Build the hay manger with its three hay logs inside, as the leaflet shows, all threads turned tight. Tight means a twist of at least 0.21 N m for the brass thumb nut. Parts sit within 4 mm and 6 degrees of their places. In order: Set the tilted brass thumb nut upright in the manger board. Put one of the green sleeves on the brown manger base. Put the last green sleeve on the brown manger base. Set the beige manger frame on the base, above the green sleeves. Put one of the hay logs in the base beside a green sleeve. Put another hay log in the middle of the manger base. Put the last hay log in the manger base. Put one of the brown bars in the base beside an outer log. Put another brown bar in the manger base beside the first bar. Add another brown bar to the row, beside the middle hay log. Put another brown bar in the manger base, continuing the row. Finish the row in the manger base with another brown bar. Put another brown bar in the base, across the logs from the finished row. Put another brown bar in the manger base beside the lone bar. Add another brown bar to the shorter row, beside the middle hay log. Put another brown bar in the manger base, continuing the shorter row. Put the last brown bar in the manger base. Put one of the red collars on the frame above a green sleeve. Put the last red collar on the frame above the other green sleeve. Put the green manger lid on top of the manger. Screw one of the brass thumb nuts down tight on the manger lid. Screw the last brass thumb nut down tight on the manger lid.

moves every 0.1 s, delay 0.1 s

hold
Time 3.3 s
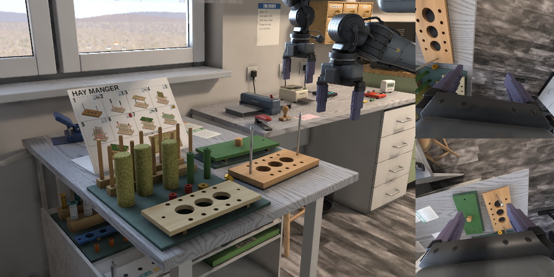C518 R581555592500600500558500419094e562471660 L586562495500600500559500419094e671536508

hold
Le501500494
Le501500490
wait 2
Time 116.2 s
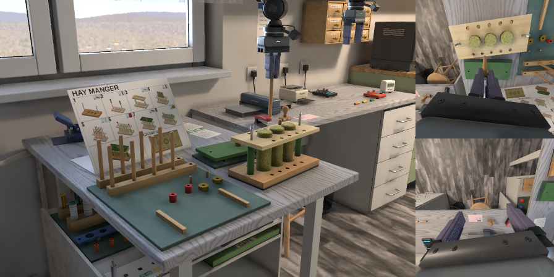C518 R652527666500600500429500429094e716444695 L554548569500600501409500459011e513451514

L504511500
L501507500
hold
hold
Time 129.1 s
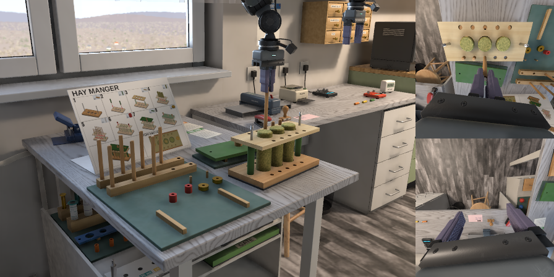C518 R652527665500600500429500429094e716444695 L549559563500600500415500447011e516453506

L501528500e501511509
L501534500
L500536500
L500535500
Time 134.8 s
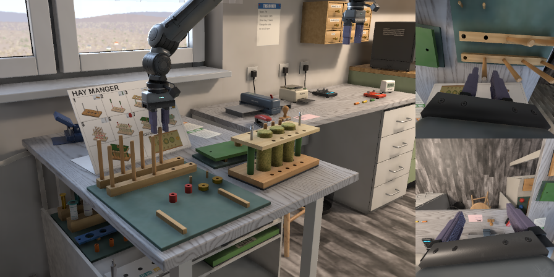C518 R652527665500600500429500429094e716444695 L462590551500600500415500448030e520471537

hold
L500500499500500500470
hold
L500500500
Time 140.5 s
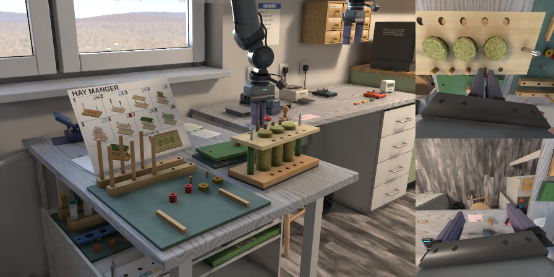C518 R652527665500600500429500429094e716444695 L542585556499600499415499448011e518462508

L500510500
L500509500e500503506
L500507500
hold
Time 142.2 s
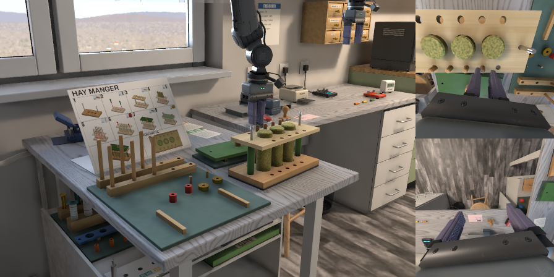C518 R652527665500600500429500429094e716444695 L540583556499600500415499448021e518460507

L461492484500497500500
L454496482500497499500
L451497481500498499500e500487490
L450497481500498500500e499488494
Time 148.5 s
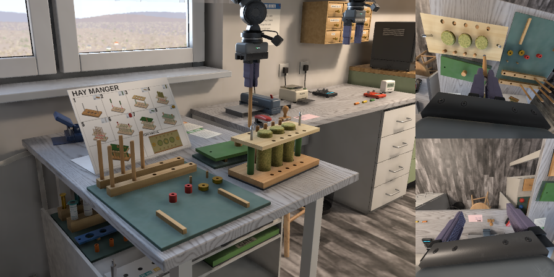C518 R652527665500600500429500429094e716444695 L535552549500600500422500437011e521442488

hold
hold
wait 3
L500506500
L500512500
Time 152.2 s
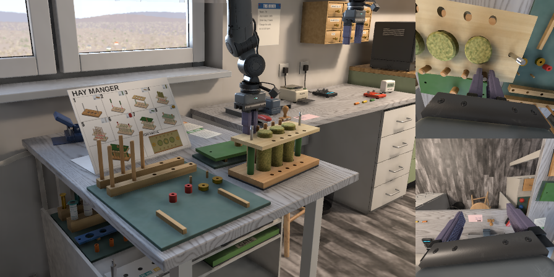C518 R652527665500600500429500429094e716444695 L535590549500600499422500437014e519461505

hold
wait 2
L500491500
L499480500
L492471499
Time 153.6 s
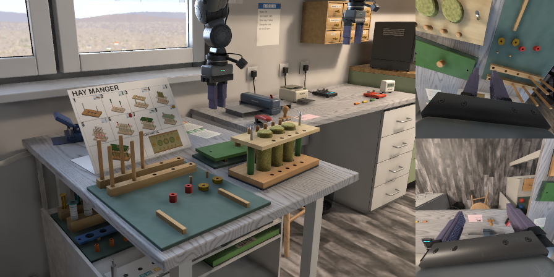C518 R652527665500600500429500429094e716444695 L506567546500600500428500430030e519447494

L451487494500496500500
L452488494500495500500
L451488494500495500500
L451487494499496501500
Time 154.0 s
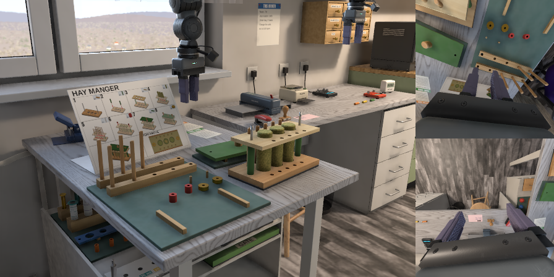C518 R652527665500600500429500429094e716444695 L484562543501600500433501425030e517444497

L451487494500496501500
L453488494500496500500
L454488494500496500500
L459489496500496501500
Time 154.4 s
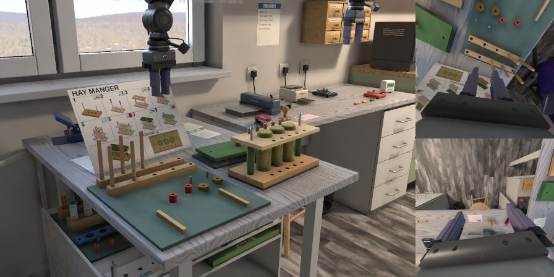C518 R652527665500600500429500429094e716444695 L463556541500600500438501422030e514445505

L467492496
L477495496499498500500
L486496498
L493498499
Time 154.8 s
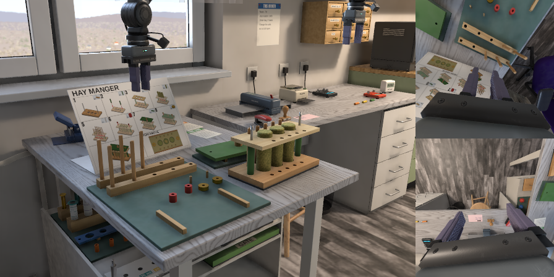C518 R652527666500600500429500429094e716444695 L450553540500600500441500419030e512448518

hold
hold
hold
hold
R500504500e500504500 L500504500e499500499
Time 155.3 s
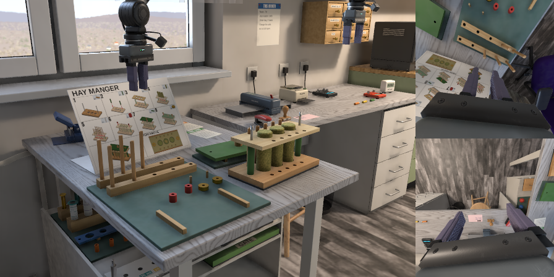C518 R652527665500600500429500429094e716444695 L449552540500600500441500419030e511448520

R500511500e500511500 L500511500e499508499
R500518500e500518500 L500518499e500518499
R500523500e500523500 L500524499e500523500
R500528500e500525499 L500528500e501526503
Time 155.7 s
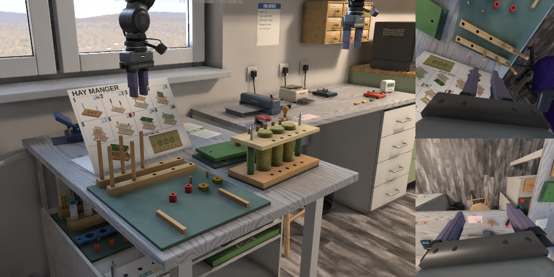C518 R652534666500600500429500429094e716449695 L449559539500600500441500419030e511452520

R500526500e500523500 L500526501e501525503
R500523500e500522500 L500523500e500522500
R500522500e500522500 L500522499e500522499
R500522500e500522500 L500522500e500522499
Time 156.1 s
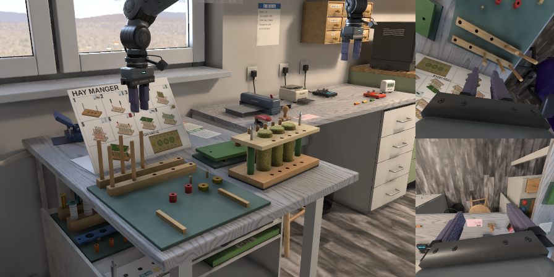C518 R652545666500600500429500429094e716459695 L449570540500600500441500419030e511463521

R500521500e500522500 L500522500e500522499
R500519500e500521500 L500519500e500520498
R500514500e501518500 L500514500e500516496
R500507500
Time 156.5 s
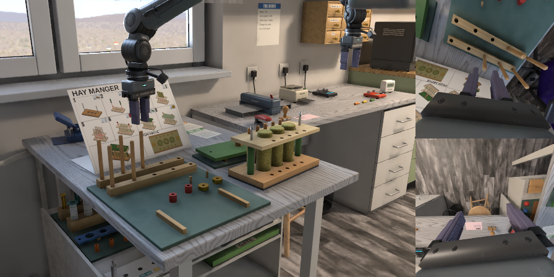C518 R652554665500600500429500429094e716469695 L449579540500600500441500419030e511473521

hold
hold
hold
hold
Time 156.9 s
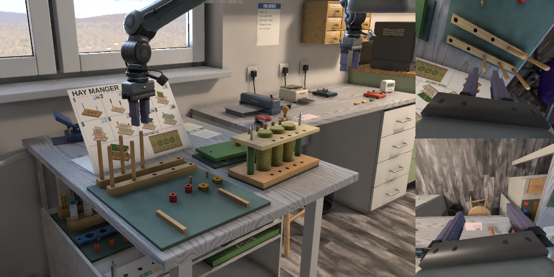C518 R652555666500600500429500429094e716471695 L449580540500600500441500419030e511474520

L500501500
L500502500
hold
hold
hold
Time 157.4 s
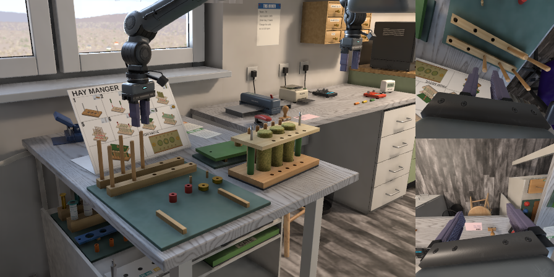C518 R652555665500600500429500429094e716471695 L449580540500600500441500419030e511475521

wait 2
L500507500
L499514500
L500517500
L500517500
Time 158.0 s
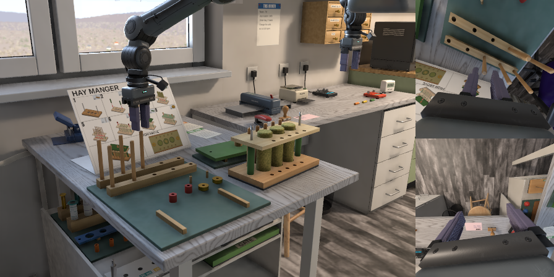C518 R652555665500600500429500429094e716471695 L449583539500600500441500419030e512477523

L500514500
L500510501
hold
hold
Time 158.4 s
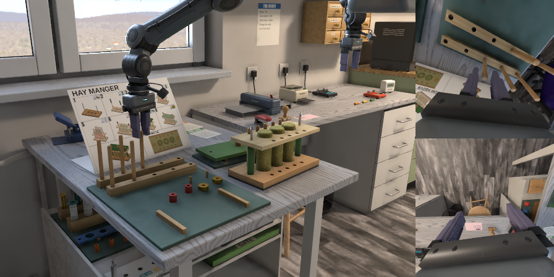C518 R652555665500600500429500429094e716471695 L449589540500600500441500419030e513482527

hold
L500501500500500500470
L500501500
hold
hold
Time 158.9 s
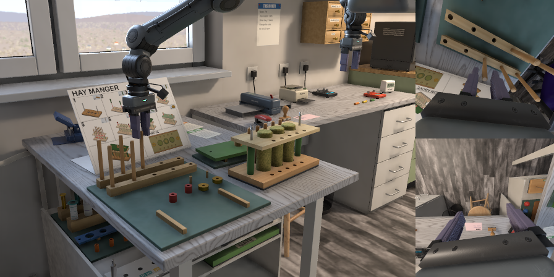C518 R652555665500600500429500429094e716471695 L449590540500600500441500419030e513482527

hold
hold
hold
hold
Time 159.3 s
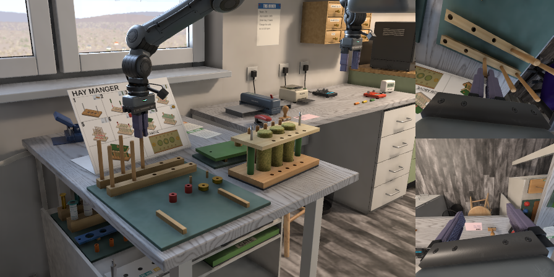C518 R652555665500600500429500429094e716471695 L449590540500600500441500419011e513482527

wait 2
L500490500
L500479500
L501466499
L506458498
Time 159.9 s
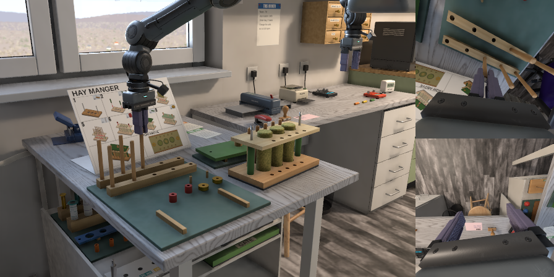C518 R653555666500600500429500429094e716471695 L449587540500600500441500419011e512479524

L514459496
L524465494
L534471493
L541476491
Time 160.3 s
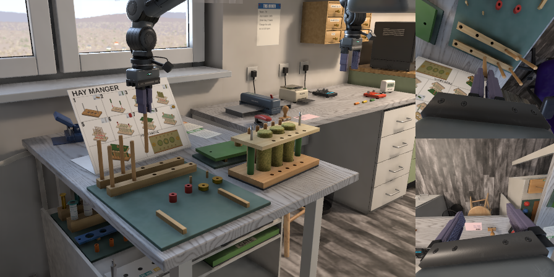C518 R652555665500600500429500429094e716471695 L455568538500600500441499419011e513467506

L544479490
L545481490
L545481491
L546481490
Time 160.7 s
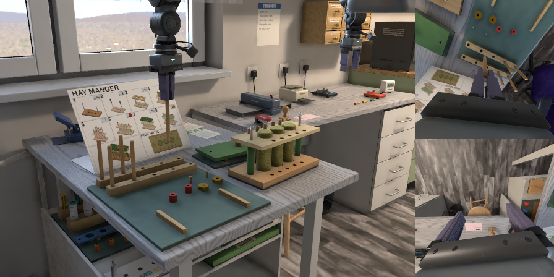C518 R652555665500600500429500429094e716471695 L473558533499600500441499419011e522462486

L545481490
L545481490
L545481490e527498475
L543483491
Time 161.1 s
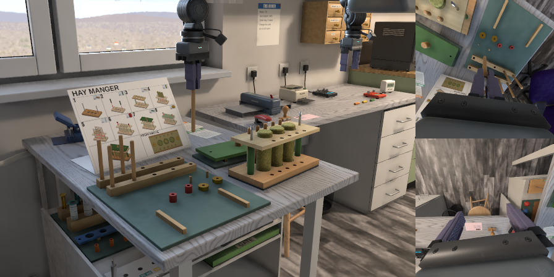C518 R652555665500600500429500429094e716471695 L493549529499600500441499419011e533459472

L537485492
L530487494e518492485
L521491495e512490492
L513495497e507493496
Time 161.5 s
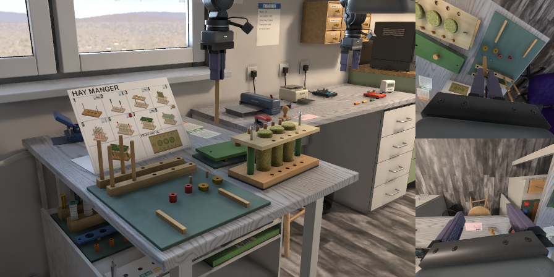C518 R652555665500600500429500429094e716471695 L509542525499600500441500419011e543457463

L506498499
L502500500
hold
hold
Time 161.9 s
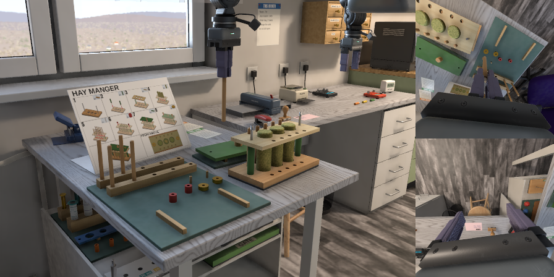C518 R652555665500600500429500429094e716471695 L513541524500600500441500419011e545456462

B499497500
B496490500
B493479500
B489468500
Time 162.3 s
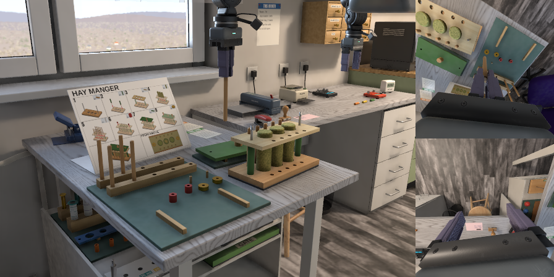C518 R653555666500600500429500429094e718471695 L514540525500600500441500419011e547456463

B486458500
B483450500
B481444500
B479441500
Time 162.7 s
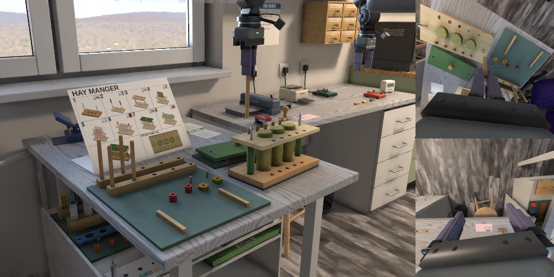C518 R673555676500600500429500429094e734471704 L534540534500600500441500419011e563456471

B479440501
B479440501
B480442500
B482447500
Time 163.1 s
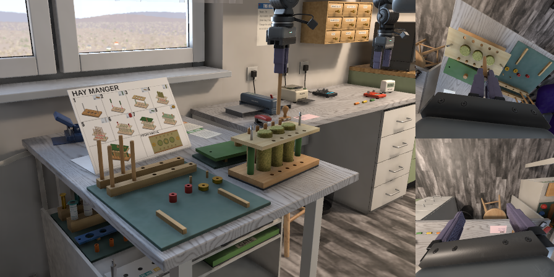C518 R699555688500600500429500429094e760471716 L559541547500600500441500419011e589456483

B484454500
B487463500
B490472500
B494482500
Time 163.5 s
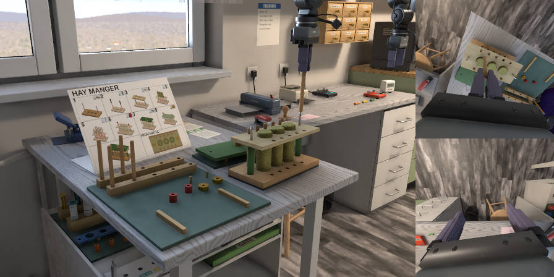C518 R716555697500600500429500429094e780471726 L576541555500600500441500419011e608456493

hold
hold
hold
hold
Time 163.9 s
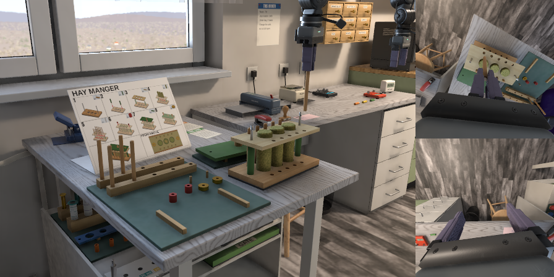C518 R720555699500600500429500429094e784471728 L580541557500600500441500419011e613456495

hold
hold
hold
L501508500
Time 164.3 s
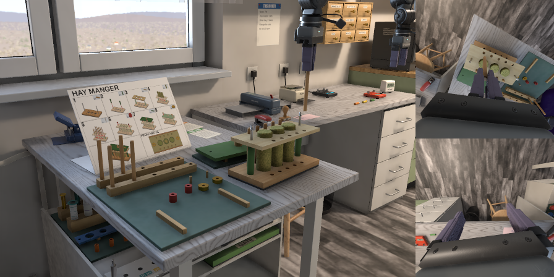C518 R720555698500600500429500429094e784471728 L580541557500600500441500419011e612456495

L501517500e497496503
L501521501e495496503
L501522501
L501518501
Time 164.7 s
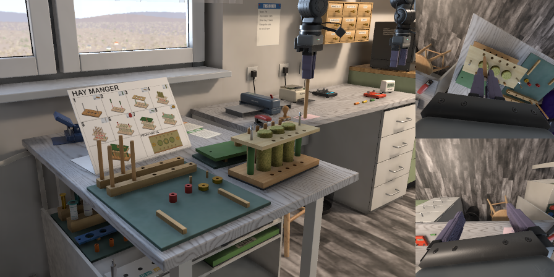C518 R720555699500600500429500429094e784471728 L581548557500600500441500419011e611455496

L501513500
L501506500
hold
L500500500
